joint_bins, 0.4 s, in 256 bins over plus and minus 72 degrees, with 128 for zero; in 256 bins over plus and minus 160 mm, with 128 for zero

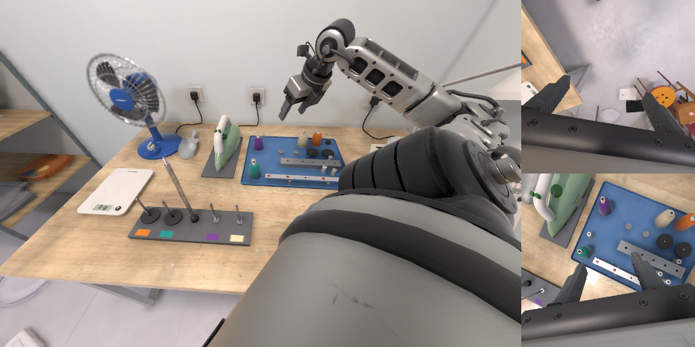R joints 123 110 -101 116 -102 88 24, 337 -522 275, 43 -14 -89, -31 -95 0, 67. L joints -18 128 30 93 126 -94 20, 400 367 396, 0 0 -100, 0 100 0, 110. Torso joints 446. Base. Head -51 45. Camera 91 -63 522, 44 -55 -71, -78 -63 0

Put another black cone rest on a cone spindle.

133 127 128 91 131 129 89 156 128 128 128 128 128 128 128 255 128 128 128 128 128 128
